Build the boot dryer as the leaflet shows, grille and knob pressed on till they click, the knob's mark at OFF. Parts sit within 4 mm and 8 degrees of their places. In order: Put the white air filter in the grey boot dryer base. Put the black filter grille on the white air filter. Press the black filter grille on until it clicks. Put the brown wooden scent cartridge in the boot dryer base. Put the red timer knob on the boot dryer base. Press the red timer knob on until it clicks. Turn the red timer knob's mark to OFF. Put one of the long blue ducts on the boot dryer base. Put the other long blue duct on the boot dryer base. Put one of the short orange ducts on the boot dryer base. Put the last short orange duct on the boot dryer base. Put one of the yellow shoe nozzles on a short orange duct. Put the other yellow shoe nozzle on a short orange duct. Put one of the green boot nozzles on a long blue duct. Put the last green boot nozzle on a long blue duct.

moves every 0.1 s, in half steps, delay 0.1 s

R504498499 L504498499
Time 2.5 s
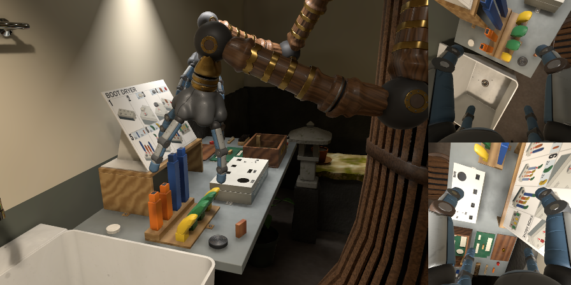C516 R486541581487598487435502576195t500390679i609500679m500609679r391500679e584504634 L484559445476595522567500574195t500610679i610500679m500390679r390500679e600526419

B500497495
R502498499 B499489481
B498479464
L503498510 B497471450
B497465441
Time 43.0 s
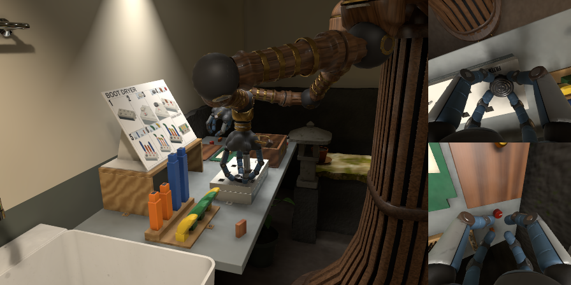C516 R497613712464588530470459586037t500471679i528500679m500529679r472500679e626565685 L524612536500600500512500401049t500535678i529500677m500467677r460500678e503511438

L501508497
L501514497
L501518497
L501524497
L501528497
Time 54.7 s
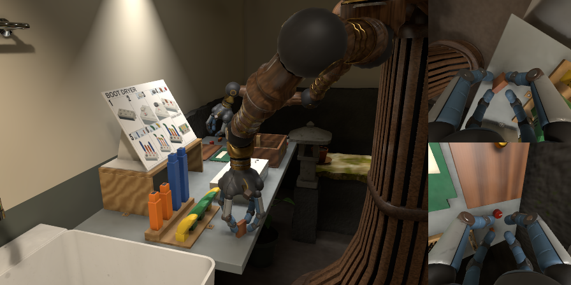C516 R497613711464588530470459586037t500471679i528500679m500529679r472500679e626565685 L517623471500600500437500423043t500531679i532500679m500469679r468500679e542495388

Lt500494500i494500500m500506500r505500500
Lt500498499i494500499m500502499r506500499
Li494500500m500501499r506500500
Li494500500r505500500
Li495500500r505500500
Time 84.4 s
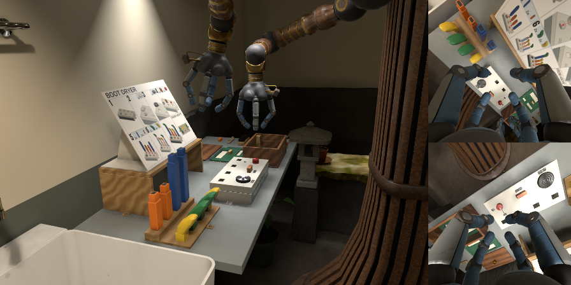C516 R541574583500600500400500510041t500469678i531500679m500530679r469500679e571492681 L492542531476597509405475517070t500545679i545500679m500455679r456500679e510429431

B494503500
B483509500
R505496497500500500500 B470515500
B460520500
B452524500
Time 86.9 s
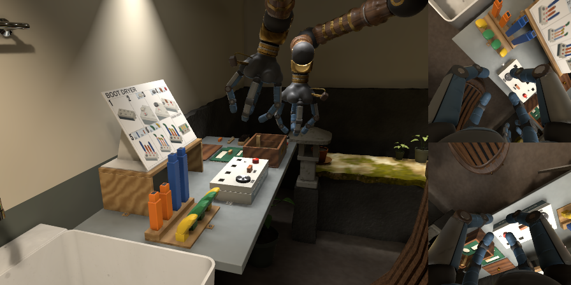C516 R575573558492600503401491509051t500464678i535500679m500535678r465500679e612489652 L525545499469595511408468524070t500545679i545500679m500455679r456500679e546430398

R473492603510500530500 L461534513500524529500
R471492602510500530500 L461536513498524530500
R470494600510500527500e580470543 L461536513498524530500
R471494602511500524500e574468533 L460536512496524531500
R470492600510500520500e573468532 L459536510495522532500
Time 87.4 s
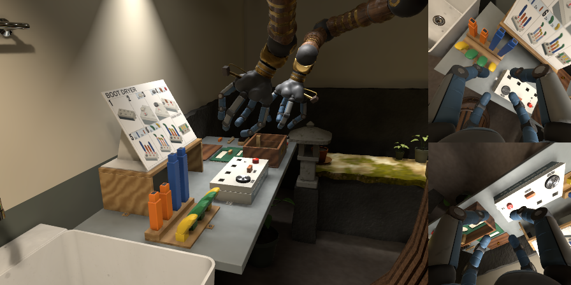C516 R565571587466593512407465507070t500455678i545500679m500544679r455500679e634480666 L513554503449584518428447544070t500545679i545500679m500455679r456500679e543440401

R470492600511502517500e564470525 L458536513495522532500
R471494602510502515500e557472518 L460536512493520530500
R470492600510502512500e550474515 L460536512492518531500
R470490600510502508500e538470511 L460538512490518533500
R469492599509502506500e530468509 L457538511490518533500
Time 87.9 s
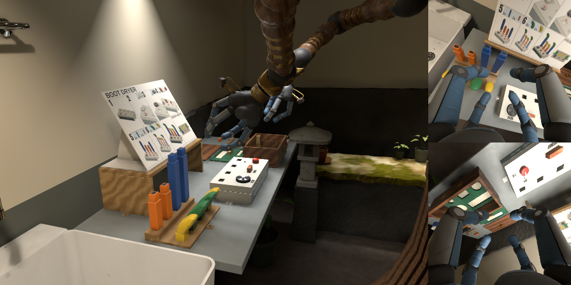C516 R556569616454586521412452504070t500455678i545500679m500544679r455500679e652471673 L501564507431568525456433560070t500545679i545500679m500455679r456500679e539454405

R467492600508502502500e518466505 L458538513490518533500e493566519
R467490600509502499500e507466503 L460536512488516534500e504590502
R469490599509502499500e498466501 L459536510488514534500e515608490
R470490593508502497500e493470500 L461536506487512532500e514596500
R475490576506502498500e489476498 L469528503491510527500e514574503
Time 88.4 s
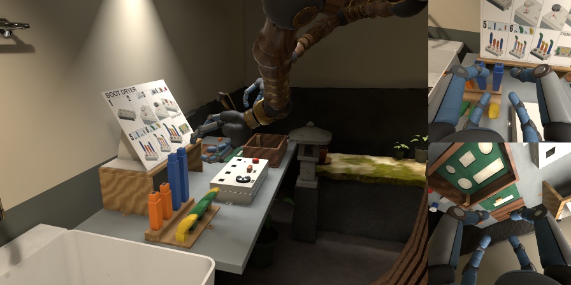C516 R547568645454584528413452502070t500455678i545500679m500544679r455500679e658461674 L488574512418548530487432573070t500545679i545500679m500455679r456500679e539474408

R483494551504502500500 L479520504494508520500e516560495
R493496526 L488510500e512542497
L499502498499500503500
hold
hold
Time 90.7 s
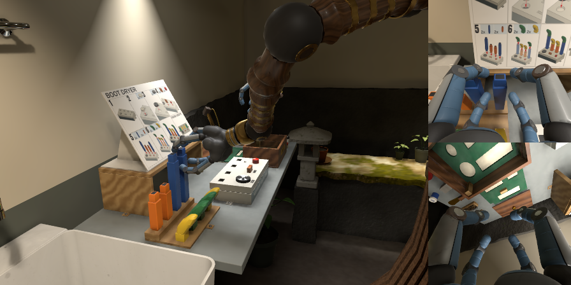C516 R543567654455584531412452502070t500455678i545500679m500544679r455500679e657457674 L472583517414539532499435576070t500545679i545500679m500455679r456500679e541489413

hold
hold
Lt500497500i497500500m500503500r503500500
Lt500494500i495500500m500506500r506500500
hold
Lt500494500i495500500m500506500r506500500
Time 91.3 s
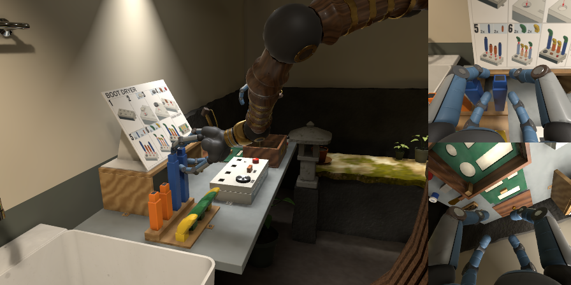C516 R543567654455584531412452502070t500455678i545500679m500545679r455500679e657457674 L471584517414539532499435576063t500541679i542500679m500459679r459500679e540490413

Lt500495500i495500500m500506500r506500500
Lt500495500i495500500m500506500r506500500
Lt500495500i495500500m500506500r506500500
Lt500495500i495500500m500501499r501500499
Lt500495500i495500500
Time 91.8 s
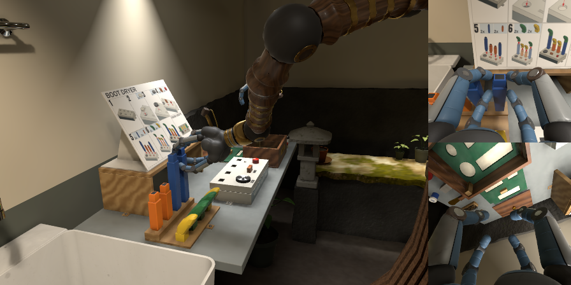C516 R543567654455584531412452502070t500455678i545500679m500545679r455500679e657457674 L471584517414539532498435576049t500533679i535500679m500465680r465501680e540490413

Lt500495500i495500500
Lt500494500i495500500
Lt500498498i496500498m500505498r505499498
Lt500494496i490501495m500512496r512499496
Lt500490494i484501492m499519493r518499493
Lt500489495i483501492m499518493r517499493
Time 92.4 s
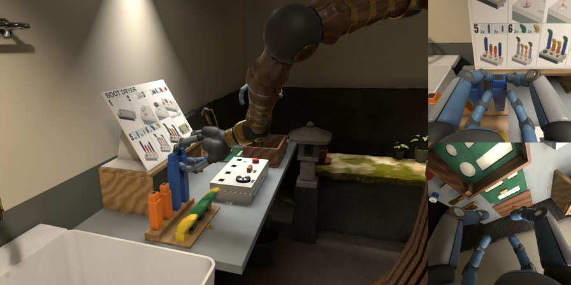C516 R543567654455584531412452502070t500455678i545500679m500545679r455500679e657457674 L471584517414539532499435576044t500528678i530499679m501465678r466501678e540490413

Lt500489495m497516493
Li486504493r514496494
Lm495515493
Li487506494
L501494497
L501476497
L502456499i487507494r514494494
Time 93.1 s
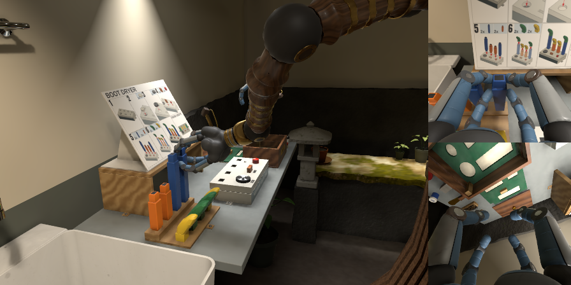C516 R543567654455584531412452502070t500455678i545500679m500545679r455500679e657457674 L471584517414539532499435576039t500527678i527497677m502468678r469503678e540490413

L507446503
L513442509i487508494m494515494
L526438526
L540438543
L548440557i487509493m493515493r514493494
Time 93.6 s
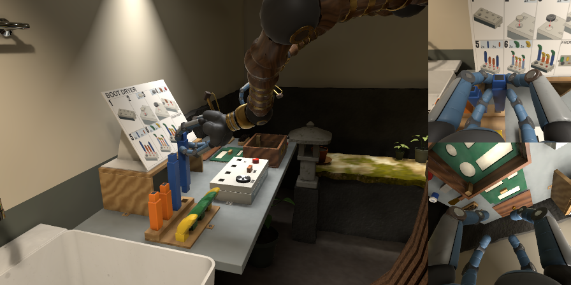C516 R543567654455584531412452502070t500455678i545500679m500545679r455500679e657457674 L474569520414540532499435576040t500527678i527498677m502468678r469502678e538480412

L554446565
L555456571
L558466575501502502500
L560476578
L560482578i487510494m492514493r514492494
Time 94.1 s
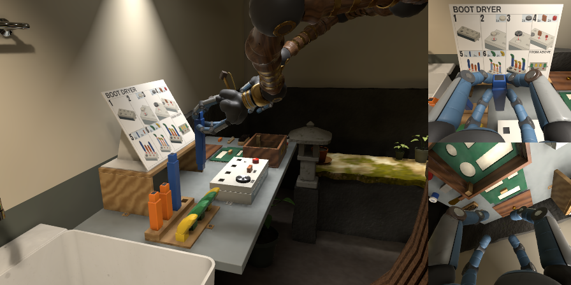C516 R543567655455584531412452502070t500455678i545500679m500545679r455500679e657457674 L489556539414539533499435576039t500527678i527498677m502468678r469502678e534477426

L558488579500500500500
L558494579
L559498581i488511493m491514493r514491493
L559504581500502500500
L556510580
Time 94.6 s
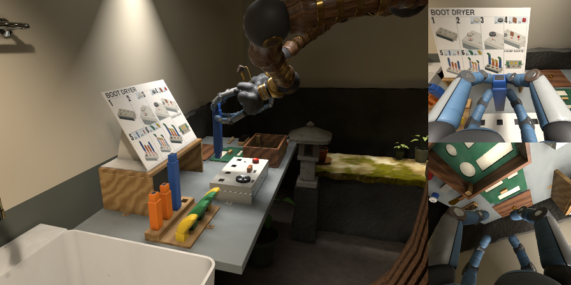C516 R543567654455584531412452502070t500455678i545500679m500544679r455500679e657457674 L505554562414540533499435576040t500527678i527498677m502468678r469502678e533483449

L555514579
L555518579
L554522577
L550524570i488511494m490514493r514490493
L542530558
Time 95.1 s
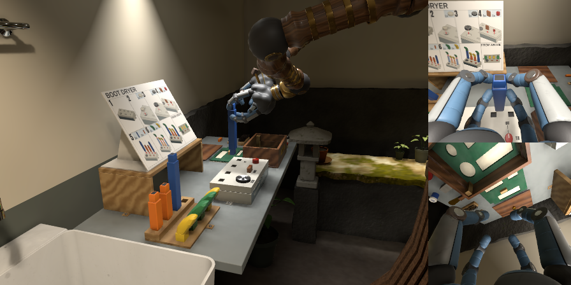C516 R543567654455584531412452502070t500455678i545500679m500545679r455500679e657457674 L520559585414540533499435576040t500527678i527498677m502468677r469502677e539492474

L526532533
L512528511m489515493
L503514498
L501504494
L501500497500502500500
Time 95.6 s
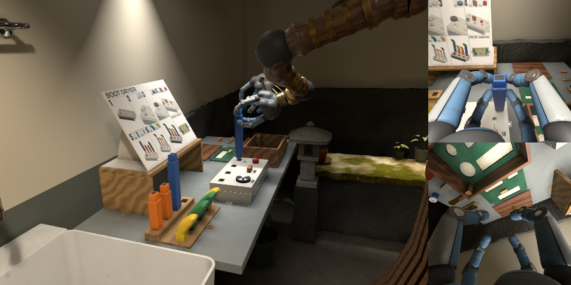C516 R543567654455584531412452502070t500455678i545500679m500544679r455500679e656457674 L526567594414540533500435576040t500527678i527498677m502468677r469502677e544498484

L502498499
Lr514489493
hold
hold
hold
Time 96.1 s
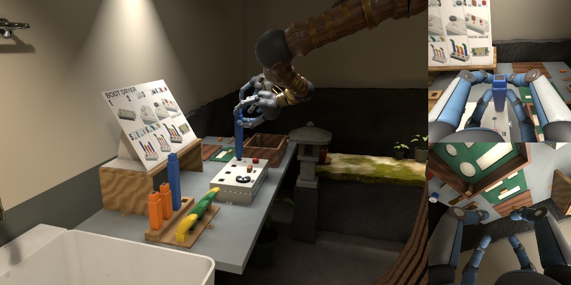C516 R543567655455584531412452502070t500455678i545500679m500545679r455500679e657457674 L526567594415540534500435576040t500527678i527498677m502468677r469502677e544498483

hold
L502498496
L502502496
L501508497
L501510497
L501508497
L502508496
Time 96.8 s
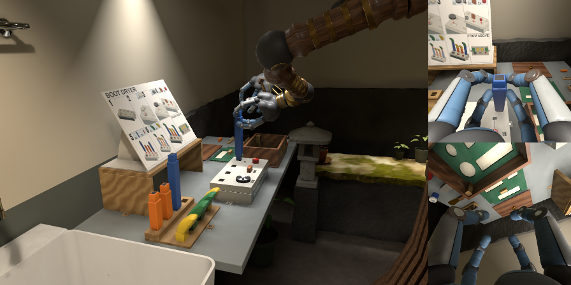C516 R543567654455584531412452502070t500455678i545500679m500544679r455500679e657457674 L526569594415540534500435576040t500527678i527498677m502468677r469502677e545499483

L502508496
L502508499
L502508499
L502510496
L502510496
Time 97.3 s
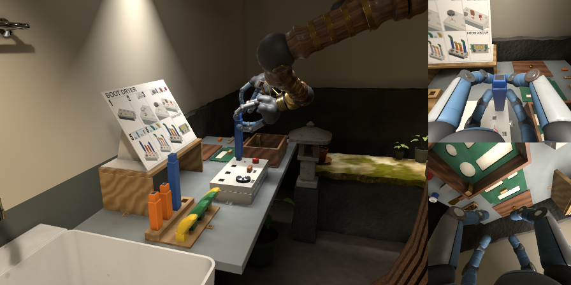C516 R543567654455584531412452502070t500455678i545500679m500545679r455500679e657457674 L526571594415540534500435576040t500527678i527498677m502468677r469502678e545500484

L501508497
L501508497
L502508496
hold
hold
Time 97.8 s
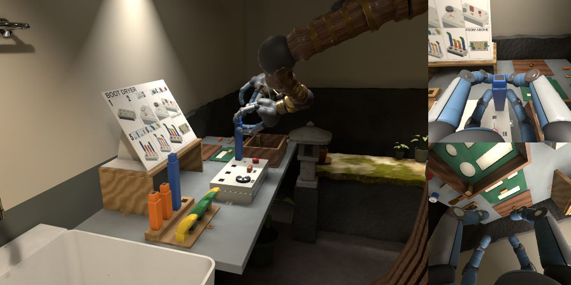C516 R543567654455584531412452502070t500455678i545500679m500544679r455500679e657457674 L526575594415540534500435576040t500527678i527498677m502468677r469502677e546502484

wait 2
Lt501491495i489508495m492513494r513492494
Lt500496498i496504498m496505498r505496498
Lt500501500i501500500m500499500r499500500
Lt500501500
Lt500502500i502501500m499498500r498499500
Lt500502500i502501500m499498500r498499500
Lt500505500i505502500m499495500r495499500
Lt500513501i512502501m498489501r489498501
Li511502501r489498501
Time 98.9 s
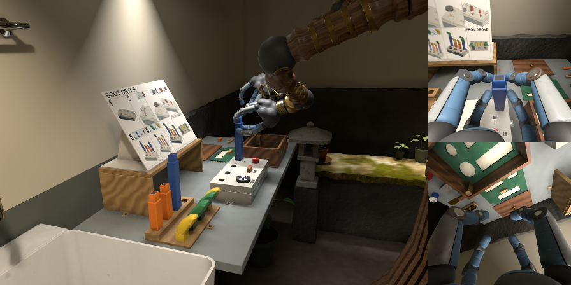C516 R543567654455584531412452502070t500455678i545500679m500544679r455500679e657457674 L526575594415540534500435576049t500532678i532498677m502463678r464502678e546502484

Lt500508501m498495501r493498501
L503498498t500502500m499500500r499499500
L518490491m499503500r502499500
L537482483
L545478471
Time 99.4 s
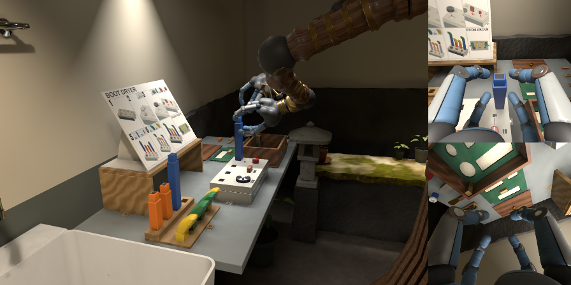C516 R543567655455584531412452502070t500455678i545500679m500545679r455500679e657457674 L528573593415540534500435576065t500542679i542500678m500457679r457500679e546502484

L544478457t500502500i502500500m500498500r499500500
L520488435t500503500i503500500m500497500r498500500
L493500412
L472504401
L462506403500498500500r499500500
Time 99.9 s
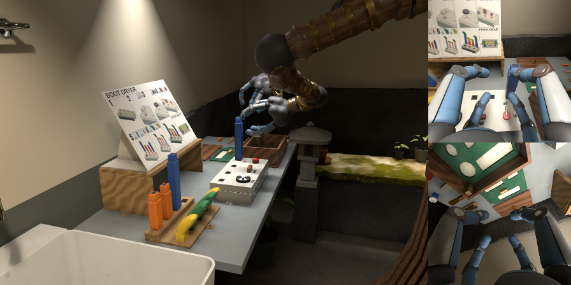C516 R543567655455584531412452502070t500455678i545500679m500544679r455500679e657457674 L533571576415540534500435576069t500545679i544500678m500456679r456500679e542501474

L454506406
L450508411500498500500
L446506413
L445506414500498500500
L442506414
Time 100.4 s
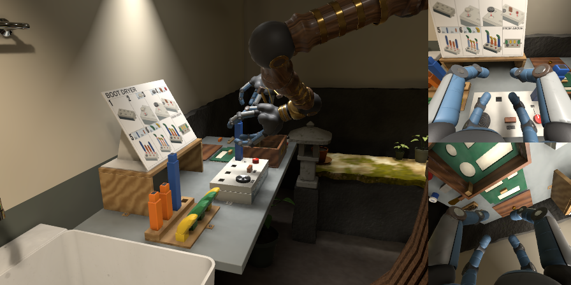C516 R543567654455584531412452502070t500455678i545500679m500545679r455500679e657457674 L519573551415540534500435576070t500545679i545500678m500456679r455500679e537495450

L440506415500498500500
L439506416
L440506415500498500500
L440506415e515490409
L441506416e524502404
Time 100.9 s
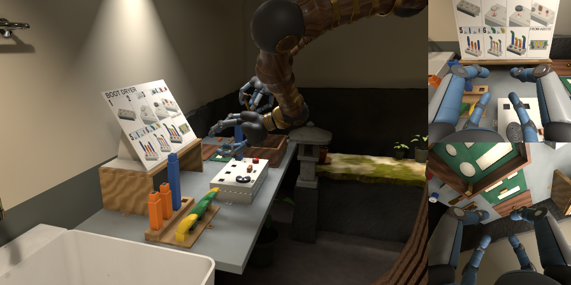C516 R543567654455584531412452502070t500455678i545500679m500544679r455500679e657457674 L502575528414539533499435576070t500545679i545500678m500456679r455500679e536486428

L443506415e533512400
L441506416e534506409
L441506416501498502500e533502422
L442504418e538508423
L454504432e531506442
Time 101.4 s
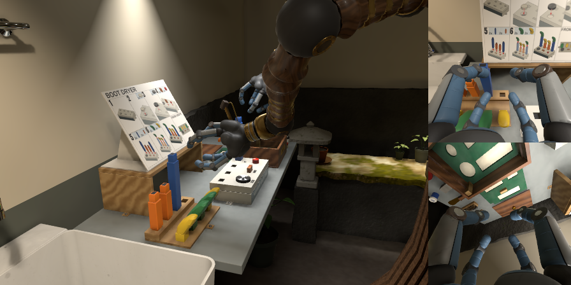C516 R543567654455584531412452502070t500455678i545500679m500544679r455500679e657457674 L485577505414539532498435576070t500545679i545500678m500456679r455500679e544487402

L467502450
L484500472
L496500491
hold
hold
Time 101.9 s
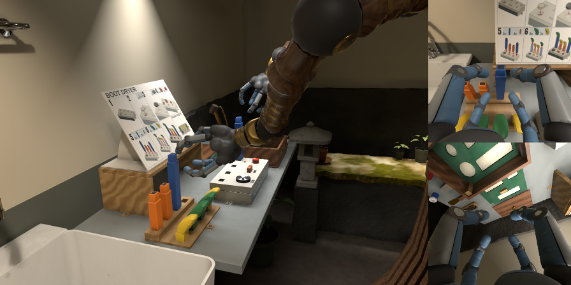C516 R543567654455584531412452502070t500455678i545500679m500544679r455500679e657457674 L479578496413539532498435576070t500545679i545500678m500455679r455500679e549486392

hold
hold
L486504504
L472512511
L468516516
L468514513
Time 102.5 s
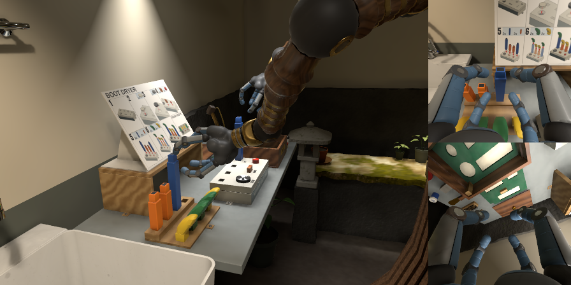C516 R543567654455584531412452502070t500455678i545500679m500545679r455500679e657457674 L475579498413539532498435576070t500545679i545500678m500455679r455500679e548487394

L472512511
L475508506
L480506506
L484506505
L491504501
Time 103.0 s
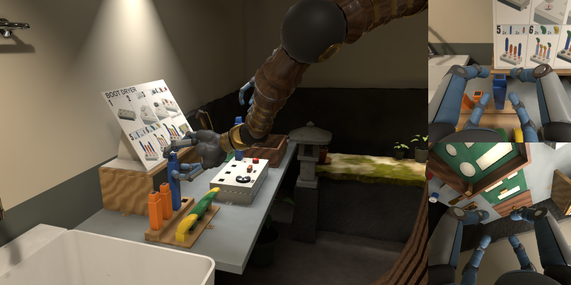C516 R543567654455584531412452502070t500455678i545500679m500544679r455500679e657457674 L467583501413539532498435576070t500545679i545500678m500455679r455500679e546490400

hold
hold
Lt500497500i498500500m500502500r503500500
Lt500495500i496500500m500504500r505500500
Lt500495500
Lt500495500i496500500m500504500r505500500
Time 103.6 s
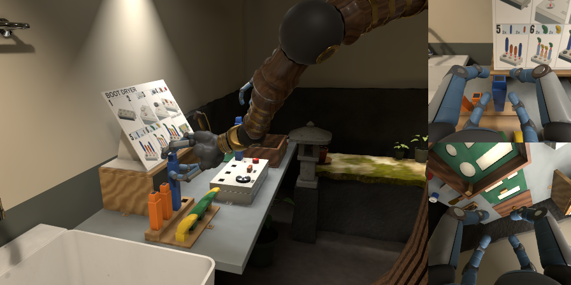C516 R543567654455584531412452502070t500455678i545500679m500544679r455500679e657457674 L466584502413539532498435576066t500542679i543500678m500457679r457500679e546490400

Lt500495500i496500500m500505500r505500500
Lt500495500i496500500r505500500
Lt500495500i496500500m500505500r505500500
Lt500495500i496500500m500505500r505500500
Lt500495500i496500500m499500500r501500500
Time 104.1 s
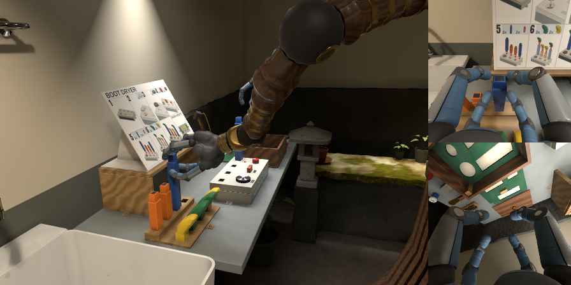C516 R543567654455584531412452502070t500455678i545500679m500544679r455500679e657457674 L466584502413539532498435576053t500535679i538500678m500462679r464500679e546490400

Lt500495500i496500501m500499500
Lt500495500i496500500r499500499
Lt500495500i495500500
Lt500499500i494500500
Lt500497498i496501498m500506498r505500498
Lt500493496i490501495m500513495r512500496
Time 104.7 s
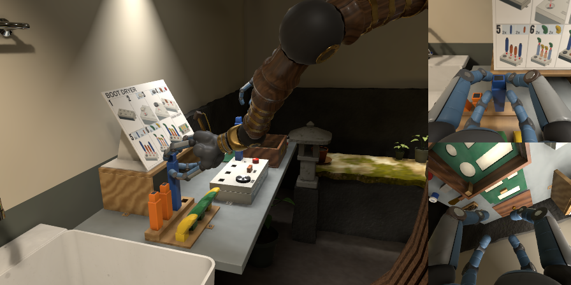C516 R543567654455584531412452502070t500455678i545500679m500545679r455500679e657457674 L466583502413539532498435576046t500528679i531499680m500462679r464500678e546490400

Lt500488494i484501492m500518493r518500493
Lt500488494i483501492m499517493
Li484502493m497515494r513498495
Li485504493m496514494r511496495
Li486505493
Li486506493
L502496499
L502478499
